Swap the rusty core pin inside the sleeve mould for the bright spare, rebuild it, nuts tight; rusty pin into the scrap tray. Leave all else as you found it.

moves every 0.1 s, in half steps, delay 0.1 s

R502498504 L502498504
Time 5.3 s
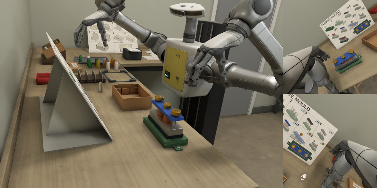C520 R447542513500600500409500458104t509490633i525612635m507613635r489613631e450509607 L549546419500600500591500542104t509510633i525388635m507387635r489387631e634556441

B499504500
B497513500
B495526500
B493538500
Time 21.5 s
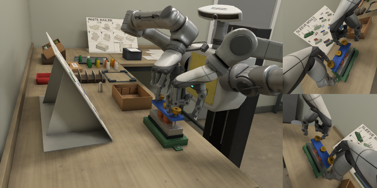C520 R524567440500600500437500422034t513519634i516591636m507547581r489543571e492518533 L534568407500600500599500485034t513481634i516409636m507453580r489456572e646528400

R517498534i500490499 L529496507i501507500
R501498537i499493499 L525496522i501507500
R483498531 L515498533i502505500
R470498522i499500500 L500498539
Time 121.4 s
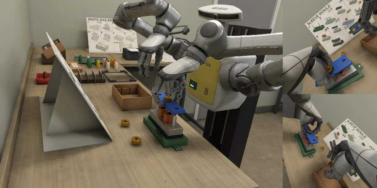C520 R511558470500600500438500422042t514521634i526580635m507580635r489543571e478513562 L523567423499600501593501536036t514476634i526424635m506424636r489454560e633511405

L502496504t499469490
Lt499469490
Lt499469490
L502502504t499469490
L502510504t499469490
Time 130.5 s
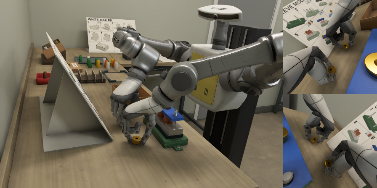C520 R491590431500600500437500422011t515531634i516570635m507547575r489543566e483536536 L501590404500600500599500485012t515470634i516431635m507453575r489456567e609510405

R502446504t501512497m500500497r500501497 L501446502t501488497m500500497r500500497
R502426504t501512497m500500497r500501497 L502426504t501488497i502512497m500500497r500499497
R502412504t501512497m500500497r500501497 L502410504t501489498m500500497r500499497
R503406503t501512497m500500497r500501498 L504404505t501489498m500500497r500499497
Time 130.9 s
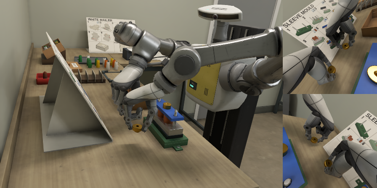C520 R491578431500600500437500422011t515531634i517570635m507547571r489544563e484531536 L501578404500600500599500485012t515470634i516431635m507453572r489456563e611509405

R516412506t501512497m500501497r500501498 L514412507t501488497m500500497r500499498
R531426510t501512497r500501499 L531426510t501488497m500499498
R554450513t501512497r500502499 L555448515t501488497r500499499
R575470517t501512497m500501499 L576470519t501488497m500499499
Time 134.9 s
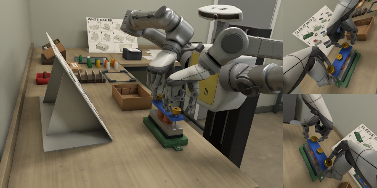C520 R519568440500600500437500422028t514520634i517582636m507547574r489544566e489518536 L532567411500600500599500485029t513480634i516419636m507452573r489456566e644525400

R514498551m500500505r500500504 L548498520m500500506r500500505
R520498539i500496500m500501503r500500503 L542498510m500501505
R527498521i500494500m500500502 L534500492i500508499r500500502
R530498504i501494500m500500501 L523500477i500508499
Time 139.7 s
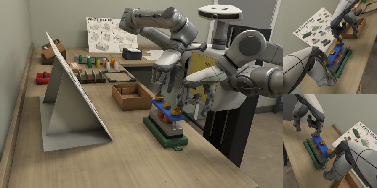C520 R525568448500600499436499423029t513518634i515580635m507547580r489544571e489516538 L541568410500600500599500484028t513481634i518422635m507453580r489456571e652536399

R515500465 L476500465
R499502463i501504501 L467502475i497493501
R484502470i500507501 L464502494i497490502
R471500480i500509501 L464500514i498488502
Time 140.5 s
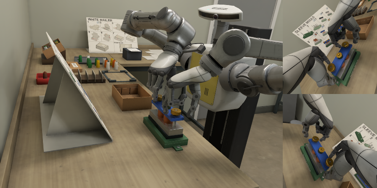C520 R519569438500600500437500422032t513518634i517586636m507547580r489544571e491518534 L530568410501600500599499485032t513481634i515413636m507453580r489456571e642523400

Ri500497500
Ri500496500
hold
Ri500499500
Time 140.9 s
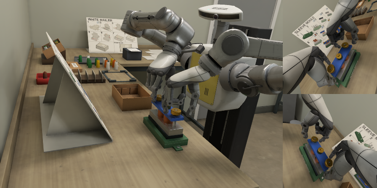C520 R519569438500600500437500422031t513518634i516583636m507547580r489544571e490519534 L530568410500600500599500485030t513481634i516416636m507453580r489456571e642523401

hold
hold
R504498529 L526498515
R508498553 L549498526
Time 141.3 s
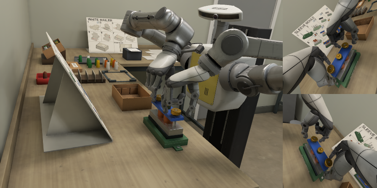C520 R519569440500600500437500422031t513518634i516583636m507547580r489544571e489518535 L531569411500600500599500485030t513481634i516416636m507453580r489456571e644525400

R513496553 L552498523
R518496540 L542498510i501506499
R527498521i501495500 L531498491i501509499e520524500
R530498504 L521500478i500508499e512508503
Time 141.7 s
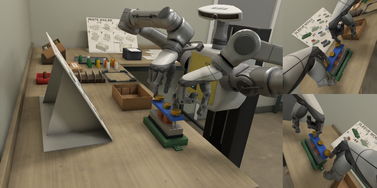C520 R522568449500600499437499423031t513518634i515583635m507547580r489544571e487516540 L540568413499600500599501485031t513481634i517415635m507453580r489456571e651535399

R532500488i501498500 L505500467i499505500e501496502
R527500473502498499500 L490500463
R517500464 L476500467i498498500
R501502462i501505500 L467500475i498494501
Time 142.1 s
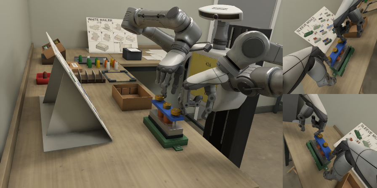C520 R528568444500600500437500422028t513518634i517577635m507547580r489544571e492516534 L540568406500600500599500485025t513481634i517427634m507453580r489456571e650533399

R484502470i500507500 L464500494i498490501
R475500483i500508501 L469500514i498488501
R470498500i499507501 L480498529i499489501
R468498516i499506501 L494498540i500493500
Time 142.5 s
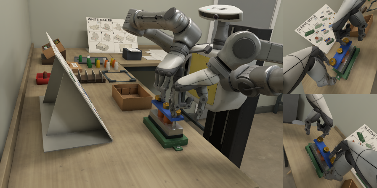C520 R525569439500600501437501422030t513518634i518582635m507547580r489544571e493517532 L534569406500600500599500485030t513481634i515417635m507453580r489456571e646528400

R473498534i498503500 L512498543i501497500
R482498543i498498499 L526496539i502502500
R497498543i498494499 L534496527i503506500
R511498535i499492499 L535498511i502509500
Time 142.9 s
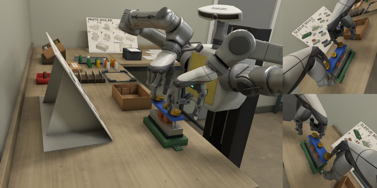C520 R520569447500600500437500422033t513518634i516587635m507547580r489544571e487517540 L537568414500600500599500485033t513481634i516411635m507453580r489456571e649532399

R523498518i500494500 L529500492i501508500
R529498502i501497500 L516500477
R531500486 L501498467i500501500
R527500473 L487498462i498499500
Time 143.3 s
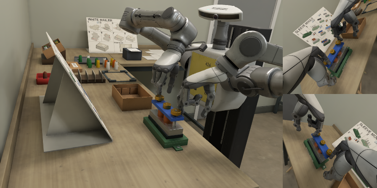C520 R525569448500600500437500422029t513518634i515581635m507547580r489544571e488516539 L541569411500600500599500485028t513481634i518420635m507453580r489456571e652536399

R518500461i501504501 L476500465i497494500
R503502457 L466502473i497490501
R485502467i500508502 L464502492i497486501
R473500484i500505501 L464500514i498486501
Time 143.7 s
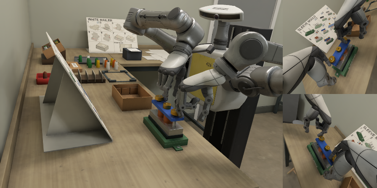C520 R528569440500600501437501422030t513518634i516582635m507547580r489544571e493516532 L537569404500600501599500485026t513481634i516424635m507453580r489456571e648531399

R459494492i500504500 L464494533i499494500
R453492492498492501500t501503500i500497500 L466490541498494501500t501497500i501502500
R469494494498456501500t500502500i500498499 L479492527498470501500t501495500i501505500
R491498500500416500500t501511498i501489498m500500499r500500499 L494498511501442502500i501505500
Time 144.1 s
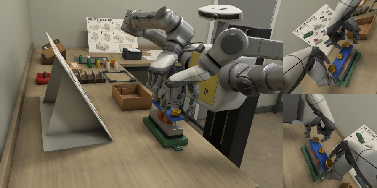C520 R518568437500600500449500414028t514520634i517583636m507547580r489544571e488521535 L529568410501600500600499495028t514479634i516416635m507453580r489456571e641522401

R499498503500398500500t500501500i499497500m500500501r500500501 L500498504501430502500t500498500i500505500
R499498503497402499500t500501500i500499500m500500501r500500501 L502498504498432501500t500501500i500501500
R499498503497438497500t501514497i501486497m500500498r500500499 L501498502498458501500t500491498i501510499m500500499r500500499
Rt500499500i500499500m500501500r500499500 L501498502498486501500t500499500i500502500m500500501r500501500
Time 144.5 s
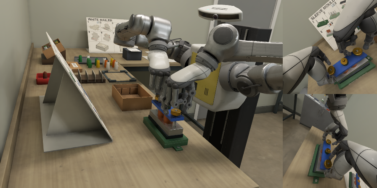C520 R518568437500600500510500401018t515527633i517575635m507547580r489544571e481535539 L528568410500600500592500538022t514475634i516421635m507453580r489456571e640520401

Rt499496501m500500501r500500501 Lt500496499i500505499m500499500r500501500
R503498503t499500500i500499500m500500501r500500501 Lt499503500i499500500m500500501r500500501
Rt501520495i502481495m500500498r500501498 Li500504500
Rt500501500i499500500m499500500r500500499
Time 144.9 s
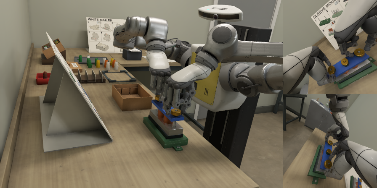C520 R518568437500600500512500401013t515530633i517572634m507547579r489544571e480536539 L529568410500600500592500539020t514475634i516424635m507453580r489457572e640520401

Rt499500500i499500500m500500501 Li500504500
Rt501514496i502486496m500500499r500500499 Lt500501500i500504500
Rt503529490i505472490m500500496r500500497 Li500504500
Rt503533487i505468487r500500497 Li500504500
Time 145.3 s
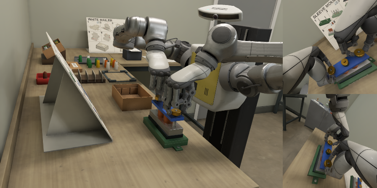C520 R518568437500600500511500401012t515531633i517571634m507547579r489544570e480536539 L528568410500600500592500539019t514476634i516428635m507453580r489457572e640520401

Rt503533487i504468487m500500497r500500497 Li500504500
Rt503533487i502468486m500500497r500500497 Lt500496500i500504499r500500499
Rt504533486m500500497r500500497 Lt501485497i502514495m500500497r500500497
Rt504533486m500500497r500501497 Lt503472492i505527489m500500496r500500497
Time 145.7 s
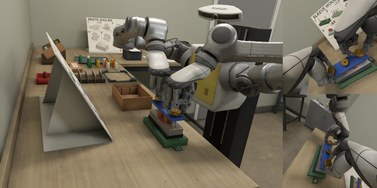C520 R518568437500600500512500401010t516532633i518570634m507547574r489544565e480536539 L528568410500600500592500539016t515474634i516430635m507453580r489457571e640520401

Rt504533486m500500497r500501497 Lt503467488i506534484r500500497
Rt504533486m500500497r500501497 Lt503468488m500500497r500500497
Rt504533486m500500497r500501498 Lt503468487i504535483m500500497r500500497
Rt504533486m500501498 Lt503468487m500500497r500500497
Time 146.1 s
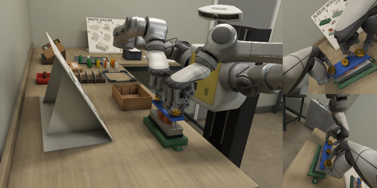C520 R518568437500600500511500401010t516532633i519570635m507547570r489545562e480536539 L528568410500600500592500539011t515470633i518432635m507453575r489457567e640520401

Rt504533486m500501498r500502499 Lt503468487m500500497r500499497
R503498503500504500500t504533486m500501499 L502496504500506500500t503468487m500500497r500499497
R503498503500532500500t505533486e507480497 L502496504500536500500t503468487i505535483m500500497r500499497
R503498503500564500500t505533486 L502498505500566500500t504468487m500500497
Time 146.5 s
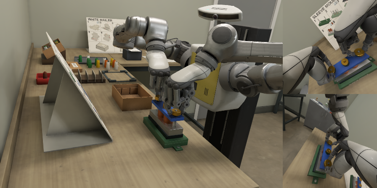C520 R518568437501600500507500400011t516532633i519570635m507548568r489547560e481535539 L528568410500600499594500534011t515469633i518432635m507453571r489456563e640520401

R503498503501578502500t505533486 L502496504500578500500t503471489i505532486m500499497r500499498
R503498503501580502500t505533486 L503496503502582499500t503470489i506533485
R503498501500580500500t505533486 L503498501502582499500t504468487i507535483m500498499r500498499e473478503
R503498501500582500500t505533486 L501498502500582500500t503469488i507536483
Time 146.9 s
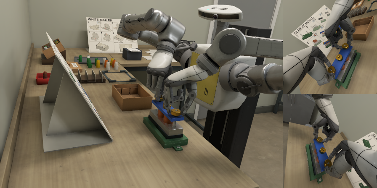C520 R518568437501600500452501412011t516532633i519570635m507548568r489547560e486523537 L529568410500600499597499477011t515469633i516431635m507452568r489454561e641521401

R503498501501582502500t505534486 L501496502500584500500t503469488
R503498501501582502500t505534486 L501496502502584499500t503469488
R503498501501582502500 L501498502502584499500t503469487i507536483
R503498501502578504500 L503498507501580497500t503470488i507536483
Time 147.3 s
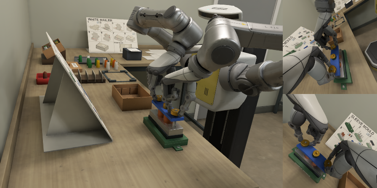C520 R518568437502600500408502462012t515531634i519569634m507548568r489547560e501513525 L528568410499600499560500420010t516468633i516431635m507451568r489453560e626512403

R503498501500550504500 L509496509501552497500t503470488
R503498501499518503500 Lt503470488
Rt507536485i503470487 L505498507t503469488
Lt503468487
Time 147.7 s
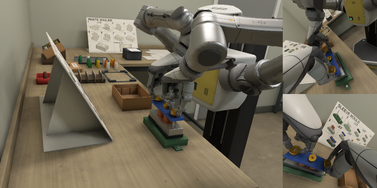C520 R518568438501600500402501482011t515531634i519569634m507548568r489547560e506512521 L528568410499600500541500409011t515469633i516432635m507451568r489453560e620511404

R503498497t505527490i502477491 Lt502475492i505527489
Rt502510498i502492498 Lt501491498i502509497
R501496497t500499500i502500500 L506496504t500500499i500499500
Ri502501500 Lt500500499
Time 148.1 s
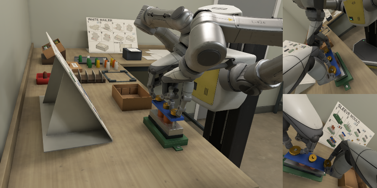C520 R518568438500600500402500482013t515530634i517570634m507548568r489547560e507512521 L528568410499600500541500409013t515471634i516432635m507451568r489453560e620511404

Lt500500499
Rt500500499i501500500 Li500500499
Rt500498500i501501500 Lt499503500i500498499
Rt499494500i500506500m500499504r500499503 Lt499506501i500494500m500501503r500501503
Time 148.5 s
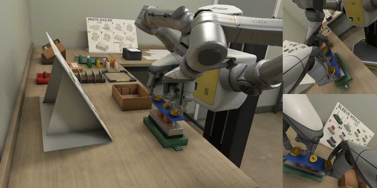C520 R518568437500600500401500483017t515528634i519572635m507548568r489547560e507512521 L529568410500600500541500409016t515472633i516428635m507451568r489453560e620510404

Rt499494500i498508500m500499507r500497506 Li500492500m500501504r500503506
Rt500497500m500498508r500497507 Li500495501m500500506r500503507
R502498504500492500500i498501500m500500507r500498507 L501498502500492500500t500501501m500500507r500502507
R502500504500480500500m500500505 L501498502500480500500m500500506
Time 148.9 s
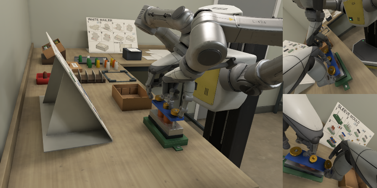C520 R518568437500600500402500482024t514523634i517580635m507546576r489544567e507512521 L529568410500600500542500409024t514477634i516421635m507452573r489456567e620510404

R502500504500470500500i499498501r500500503 L502498504500470500500m500501505r500500503
R502498504500466500500 L502498504500466500500t500499500
R501498502498468501500 L502498504500466500500
R499498503498468501500 L502498504498466501500
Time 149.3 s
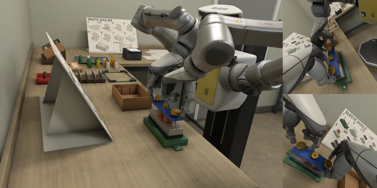C520 R518568437499600500409500458023t514523634i516578636m507547579r489544571e501513525 L528568410500600500564500423023t514477634i516421636m507453580r489457571e627512403

R501498502499452498500 L502500504498452501500
R502498504499428498500 L503500503498426501500e557536490
R500498504499412498500 L502498504498410501500
R500498504499406498500 L500496504499404503500
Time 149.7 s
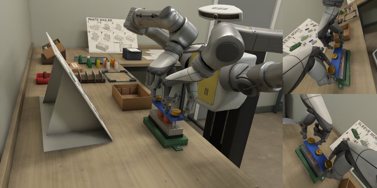C520 R519568437500600500434500425023t514523634i516578636m507547579r489544571e494515531 L529568410501600500590499456023t514477634i516421636m507453580r489457571e635516402

R499500503499404498500 L500496504499402503500
R499500503499402498500 L502498504499402503500
R499498503497416499500 L502498504499414503500
R499498503497454497500 L499496503498454501500
